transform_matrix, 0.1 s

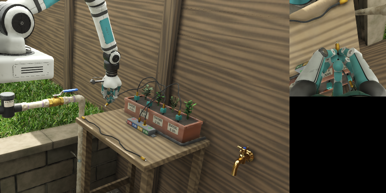R 607 146 922, 15 12 -98, 95 24 18, 14, tips 0 -16 148, 16 -5 148, 7 4 144, 13 -17 93, -5 -4 144. Camera -270 -1042 1432, 65 69 -31, 75 -66 10
matrix: -0.257 0.955 0.150 0.607 0.963 0.239 0.124 0.146 0.082 0.176 -0.981 0.922; gripper: 0.014; thumb: 0.000 -0.016 0.148; index: 0.016 -0.005 0.148; middle: 0.007 0.004 0.144; ring: 0.013 -0.017 0.093; little: -0.005 -0.004 0.144

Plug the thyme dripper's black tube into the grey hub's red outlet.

matrix: -0.312 0.908 0.280 0.613 0.950 0.301 0.083 0.125 -0.009 0.292 -0.956 0.926; gripper: 0.015; thumb: 0.000 -0.015 0.147; index: 0.014 -0.004 0.147; middle: -0.007 -0.010 0.131; ring: 0.013 -0.017 0.094; little: 0.012 0.004 0.130
